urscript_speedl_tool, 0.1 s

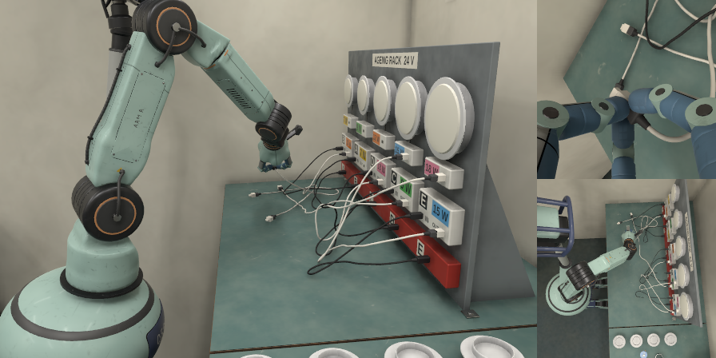R 4 317 1212, -1 64 77, 13 76 -64, 5, tips 0 -6 142, 12 4 144, -12 4 143. Base. Camera 1252, -1 29 96, 100 4 0

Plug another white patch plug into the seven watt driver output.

speedl(in_tool([0.110, 0.021, -0.024, -0.19, 0.75, 0.68]), a=5)
rq_move(255)
set_thumb([0.000, 0.000, 0.000])
set_index([0.000, 0.000, 0.000])
set_middle([0.000, 0.000, 0.000])
set_base([0.000, 0.000, 0.00])
